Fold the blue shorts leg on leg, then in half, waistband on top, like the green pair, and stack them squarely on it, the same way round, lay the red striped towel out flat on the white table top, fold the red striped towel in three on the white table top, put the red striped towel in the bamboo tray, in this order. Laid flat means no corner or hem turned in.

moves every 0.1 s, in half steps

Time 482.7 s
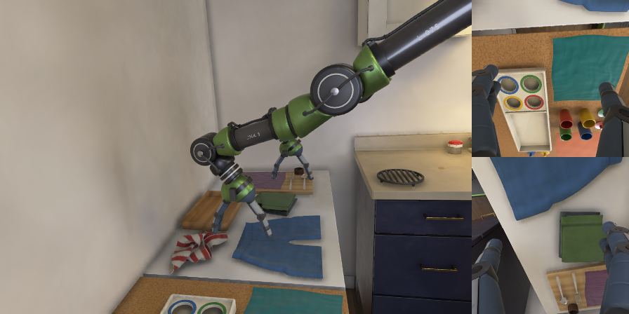C516 R547611565500600500406500535126t500425646i512574647m488574647e604525534 L496604449500600500594500465126t500575645i512426647m488426647e554514426

R505496497 L507496497
B502500495
B506499483
B513499467
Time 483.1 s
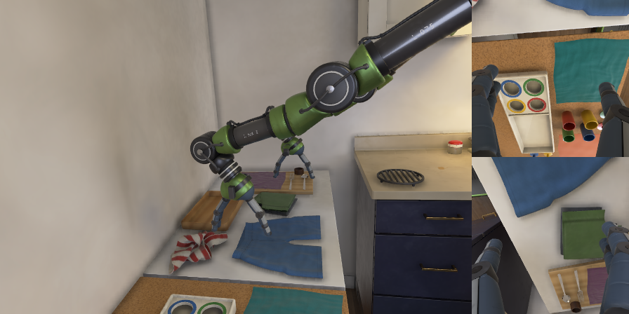C516 R550610569500600500408500538126t500425646i512574647m488574647e605525535 L495604454500600500592500462126t500575645i512426647m488426647e552513429

B519498452
B524497440
B526496432
B528496429
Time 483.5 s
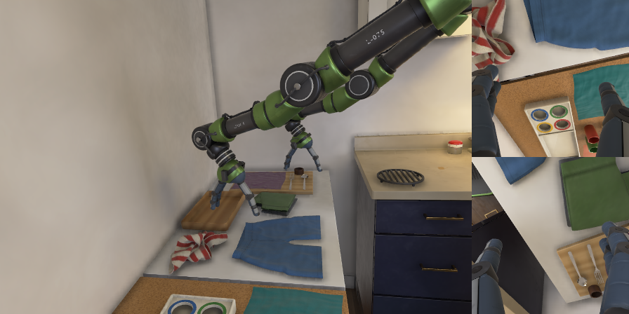C516 R565611593501600500416501554126t500425646i512574647m488574647e612524549 L490604491500600500584500446126t500575645i512426647m488426647e543513453

R506498499 B527496430
B525497436
B520497445
B515498459
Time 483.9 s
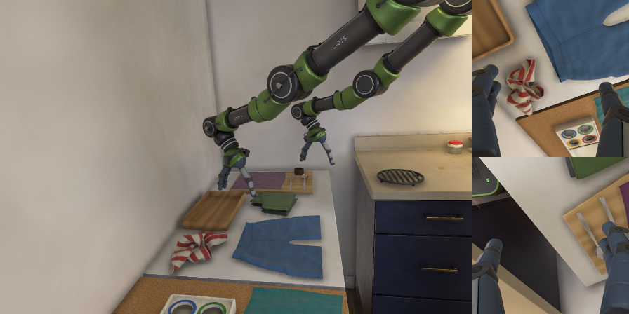C516 R585611614500600500427500568126t500425646i512574647m488574647e625526562 L493605527500600499573499432126t500575645i512426647m488426647e538513481

B509499474
hold
hold
hold
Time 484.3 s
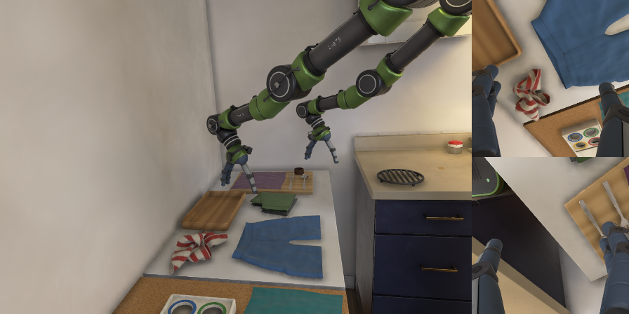C516 R589611616500600500429500570126t500425646i512574647m488574647e628526565 L494604532500600500571500430126t500575645i512426647m488426647e538514488

hold
hold
hold
hold
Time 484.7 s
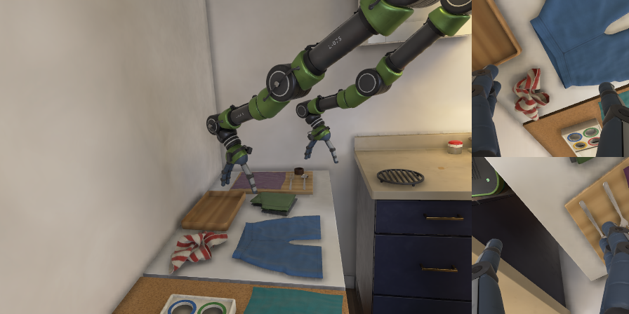C516 R589611616500600500429500570126t500425646i512574647m488574647e628525565 L494604532500600500571500430126t500575645i512426647m488426647e538513488

hold
hold
hold
R501498494t500506500i500494500m500494500 L503496494502498502500t500494500i500506500m500506500
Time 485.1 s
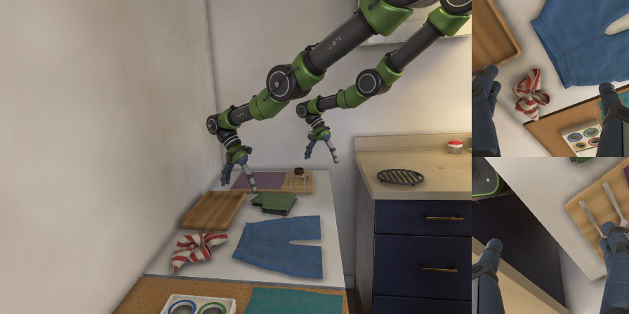C516 R589611616500600500429500570126t500425646i512573647m488573647e628525565 L494604532500600500571500430126t500575645i512426647m488426647e538513488

R497500493502502500500t500512500i500488500m500488500 L501500496501494504500t500488500i500512500m500512500
R493502491504504503500t500511500i500489500m500489500 L498504500501490506500t500488500i500512500m500512500
R492504489504506503500t500511499i500490499m500490499 L498506502501488508500t500489500i500511500m500511500
R490506486504508503500t500511499i500489499m500489499 L495506503502486511500t500489500i500511500m500511500
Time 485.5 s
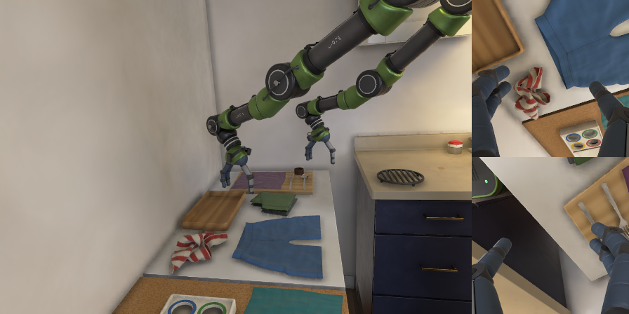C516 R588612615500600501431499572102t500440646i512559647m488559647e628526564 L493605533497600500574502433102t500560646i512441647m488441647e538512488

R486506486506510503500t500511500i500489500m500489500 L496508501504482513500t500489500i500511500m500511500
R483508483508510503500t500512500i500488500m500488500 L491510503504480515500t500489500i500511500m500511500
R481510479507512505500t500513500i500487500m500487500 L491514503503476517500t500489500i500511500m500511500
R480512476507514505500t500512500i500488500m500488500 L489514506505472519500t500489500i500511500m500511500
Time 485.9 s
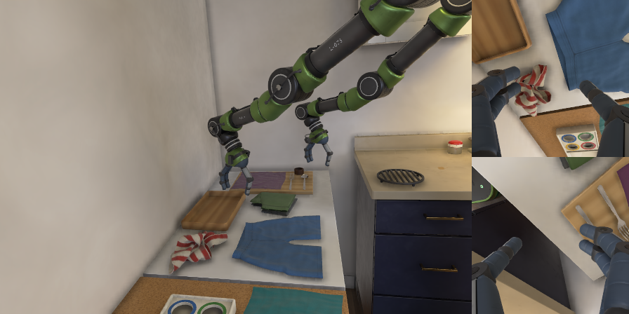C516 R585613613498600505435495576072t500455645i512544647m488544647e628528562 L491608534489599501581509442075t500546646i512455647m488455647e539515487

R478512476507516505500t500512500i500488500m500488500 L489516506505470521500t500489500i500511500m500511500
R476514474507516505500i500493500m500493500 L489516508507466521500t500489500i500512500m500512500
R474514472507518505500t500508499i500493499m500493499 L489516508507464521500t500497500i500502500m500502500
R475514468507518507500t500503500i500497500m500497500 L489516506507460519500t500487497i500511498m500511498
